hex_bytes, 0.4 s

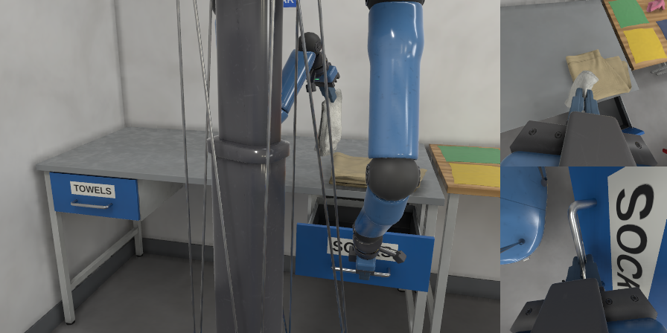R 329 687 1172, 14 86 49, 21 -51 83, 12. L 267 228 1513, 41 77 49, 77 -1 -64, 7. Base. Camera 1319, 0 30 96, 100 0 0

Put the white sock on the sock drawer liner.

800800800800800800FFD6ACA2B7587647CD75CF14800800800
